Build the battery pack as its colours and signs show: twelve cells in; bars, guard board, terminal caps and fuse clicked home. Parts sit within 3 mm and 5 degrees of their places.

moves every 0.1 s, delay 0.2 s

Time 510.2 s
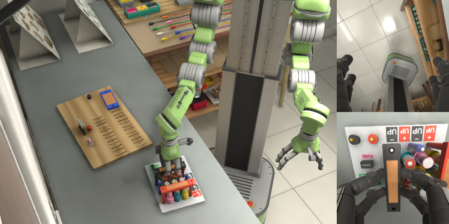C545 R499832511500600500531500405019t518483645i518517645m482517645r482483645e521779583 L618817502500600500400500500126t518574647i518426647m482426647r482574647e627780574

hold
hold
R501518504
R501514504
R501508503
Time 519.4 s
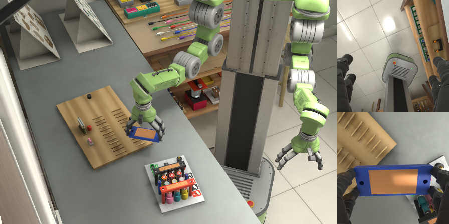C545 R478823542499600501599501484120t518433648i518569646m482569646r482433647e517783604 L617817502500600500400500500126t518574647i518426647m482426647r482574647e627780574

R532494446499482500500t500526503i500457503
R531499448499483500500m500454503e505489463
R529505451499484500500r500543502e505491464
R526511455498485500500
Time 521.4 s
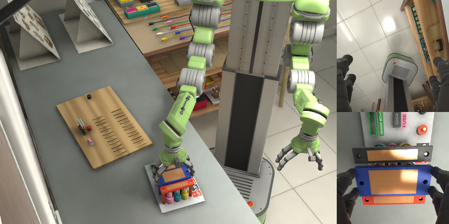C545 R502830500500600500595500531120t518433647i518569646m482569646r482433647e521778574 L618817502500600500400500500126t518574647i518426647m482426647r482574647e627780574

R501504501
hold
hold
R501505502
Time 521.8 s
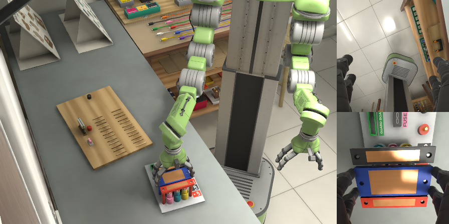C545 R502831500500600500595500531120t518433647i518569646m482569646r482433647e521778574 L618817502500600500400500500126t518574647i518426647m482426647r482574647e627780574

R501508502
R501513503501500499500i500458503
R501517504
R502520505502500500500t500527503i500455503m500455503r500543502
R502522505
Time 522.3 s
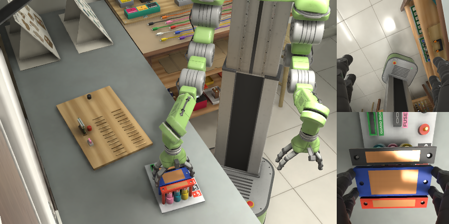C545 R502831500501600500595500531120t519433647i518569646m482569646r482433647e521778574 L618817502500600500400500500126t518574647i518426647m482426647r482574647e627780574

hold
hold
R501519504
R501515504
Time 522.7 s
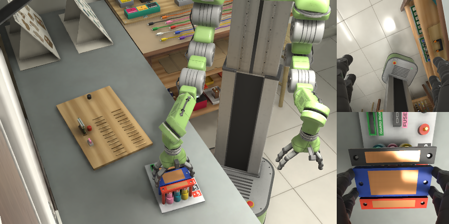C545 R502832500501600500595500531120t519433647i518569646m482569646r482433647e521778573 L618817502500600500400500500126t518574647i518426647m482426647r482574647e627780574

R501508503501500500500
R501501502
R501498501
R501495501499500501500
hold
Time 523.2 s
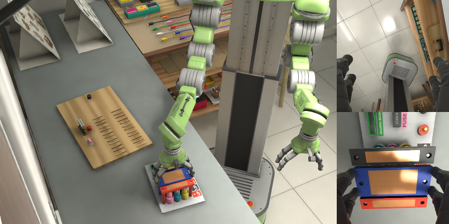C545 R502831500501600501595499531120t519433647i518569646m482569646r482433647e521778574 L618817502500600500400500500126t518574647i518426647m482426647r482574647e627780574

R500495501499500500500
hold
hold
R501497501t500514503i500477504m500477504r500522504
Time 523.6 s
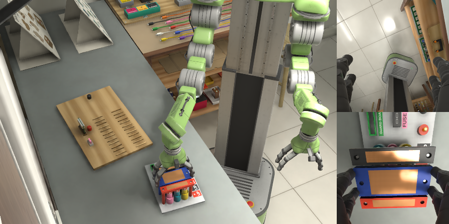C545 R502831500501600500595499531120t519433647i518569646m482569647r482433647e521778574 L618817502500600500400500500126t518574647i518426647m482426647r482574647e627780574

R501499501t500501500i500500501m500500501r500501500
Rt500499500i500501500m500501500r500499500
R500500501t500499500i500501500m500501500r500499500
R501500501t500498500i500501500m500501500r500498500
R501499501t500498500i500502500m500502500r500498500
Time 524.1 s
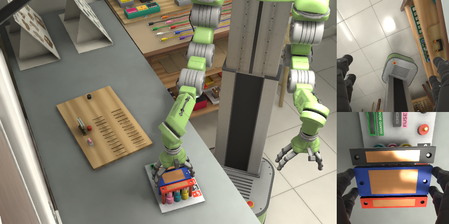C545 R502831500501600500595499531125t519431647i518572646m482571646r482430646e521778574 L618817502500600500400500500126t518574647i518426647m482426647r482574647e627780574

R499495502t500493498i500507498m500507498r500493498
R496492505i500505499m500505499r500494499
R487489513500499500500m500503499r500495499
R476488522500498500500t500505501i500498501m500498501r500506501
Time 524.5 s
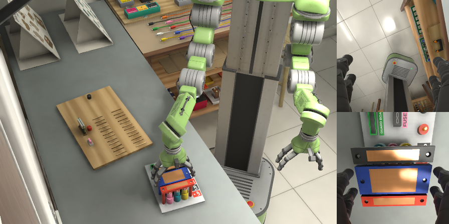C545 R501829500500600500595500532126t519425646i518577645m482577645r482425645e521777574 L618817502500600500400500500126t518574647i518426647m482426647r482574647e627780574

R463491532500498500500t500513502i500492502m500491502r500512502
R454496539501497500500t500515501i500487501m500488501
R450498542501497500500t500511500i500489501m500489501r500511500
R450499542500497500500t500507500i500489500m500488500r500511500
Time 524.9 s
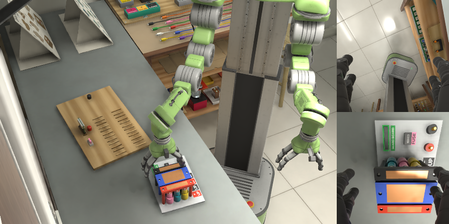C545 R487826512500600500594500535119t519435647i518570647m482569647r482433647e515779582 L618817502500600500400500500126t518574647i518426647m482426647r482574647e627780574

R449500542500497500500t500504500i500488500m500488500r500511500
R450501541501497500500t500504500i500488500m500488500r500511500
R450502542501497501500t500504500i500488500m500488500r500511500
R451503542500497501500t500505500i500488500m500488500r500511500
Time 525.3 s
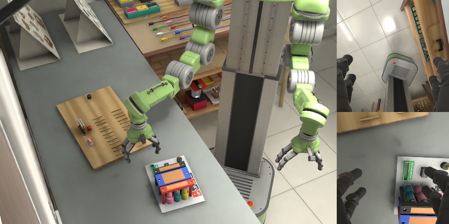C545 R466826529501600500592499539096t519443647i518555647m482555647r482446647e507782591 L618817502500600500400500500126t518574647i518426647m482426647r482574647e627780574

R451502542500497501500t500507500i500488500m500488500r500512500
R451502541500497500500t500508500i500488500m500488500r500512500
R451503541501498500500t500509500i500488500m500488500r500512500
R452503540501498501500t500509500i500488500m500488500r500512500
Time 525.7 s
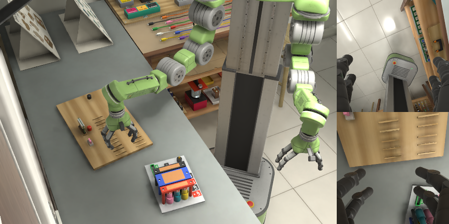C545 R444827546501600499590500543075t519451647i518542647m482541647r482460647e498783598 L618817502500600500400500500126t518574647i518426647m482426647r482574647e627780574

R455504538500497501500t500509500i500488500m500488500r500512500
R457504537500497501500t500510500i500488500m500488500r500512500
R458505536500497501500t500512500i500489500m500489500r500506500
R459505536t500512500i500495500m500495500r500506500
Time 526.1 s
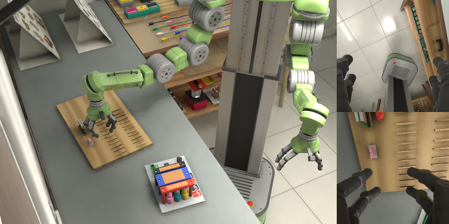C545 R424830562501600500589499547050t519462647i518528647m482527647r482474647e487783603 L617817502500600500400500500126t518574647i518426647m482426647r482574647e627780574

R460505534500498501500t500512500i500496500m500496500
R463504531500498501500t500503499i500495499m500495499r500506499
R472502524500498502500t500510497i500482494m500483494r500517494
R483501516t500504500i500499500m500500499r500500499
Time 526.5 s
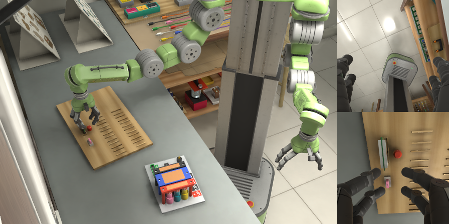C545 R407832576501600500587499549030t519475647i518521647m482520647r482480647e476779608 L617817502500600500400500500126t518574647i518426647m482426647r482574647e627780574

R493500507t500507499i500494498m500493498r500507498
Rt500500501i500509503m500509503r500492503
Ri500506502m500506502r500494502e498505498
R502498500500500500500
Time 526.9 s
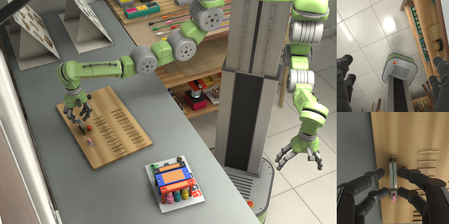C545 R402833580500600500586500550017t519481646i518514645m482514645r482486645e473778610 L617817502500600500400500500126t518574647i518426647m482426647r482574647e627780574

hold
hold
hold
R502499501
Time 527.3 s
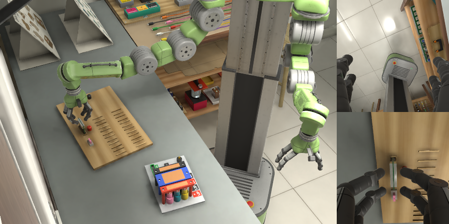C545 R402833580500600500586500550024t519480646i518520647m482520646r482480646e473779609 L617817502500600500400500500126t518574647i518426647m482426647r482574647e627780574

hold
R503499501
hold
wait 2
R501502501
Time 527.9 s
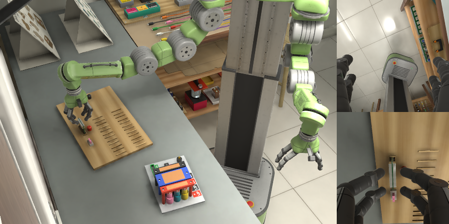C545 R402833580500600500586500550024t519480646i518520647m482520646r482480646e473779610 L617817502500600500400500500126t518574647i518426647m482426647r482574647e627780574

R501507500
R502513500
R502516500
R502513501
R501507501t500502500i500497500m500498500r500502500
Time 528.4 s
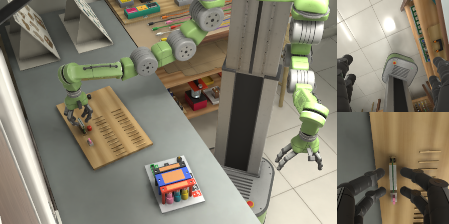C545 R402837580500600500586500550024t519480646i518520647m482520646r482480646e473781610 L617817502500600500400500500126t518574647i518426647m482426647r482574647e627780574

R501503501500499501500t500504500i500495500m500496500r500505500
R502501501i500495500
Rt500504500i500495500m500496500r500505500
Rt500504500i500495500m500496500r500505500
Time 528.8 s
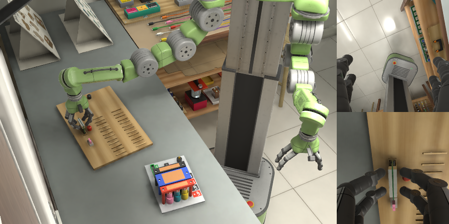C545 R402840580500600500586500551018t519483646i518517647m482518646r482482646e474782610 L617817502500600500400500500126t518574647i518426647m482426647r482574647e627780574

Ri500495500m500496500r500505500
Rt500504500i500494499m500496500r500505500
Rt499500500i500498499m500499500r500501500
Rt500510496i500484493m500486494r500515493
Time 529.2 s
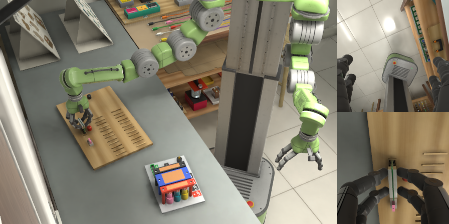C545 R402840580500600500586500551011t519486646i518513647m482514647r482487647e474782610 L617817502500600500400500500126t518574647i518426647m482426647r482574647e627780574

Rt500519490i500471484m500472485r500528484
Rt500526485i500463476m500464477r500536476
R501498501t500525486m500465479r500535478
R502493501m500466479
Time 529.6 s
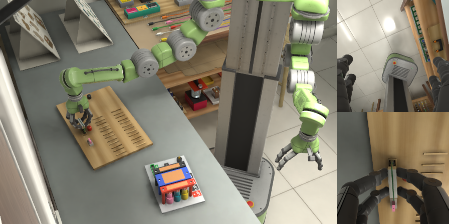C545 R402841580500600500586500551007t518488646i518511646m482512646r482489646e474782610 L617817502500600500400500500126t518574647i518426647m482426647r482574647e627780574

R504488499
R511483493500501500500
R521482486500502500500
R536485476500503500500e521511491
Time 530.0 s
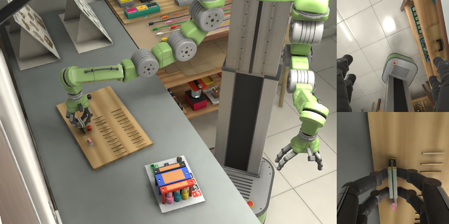C545 R403838579499600500586500551007t518488645i518511646m482512645r482489646e475782609 L617817502500600500400500500126t518574647i518426647m482426647r482574647e627780574

R546490469500503500500
R553494464500504499500
R554496463500504499500
R554498463500504499500
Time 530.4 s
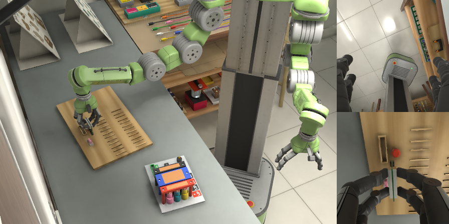C545 R418833569499600500588501547007t518488645i518511646m482512645r482489646e486787605 L617817502500600500400500500126t518574647i518426647m482426647r482574647e627780574

R554499463500504499500
R555500463500504499500
R555500463500504499500
R553501464500504499500
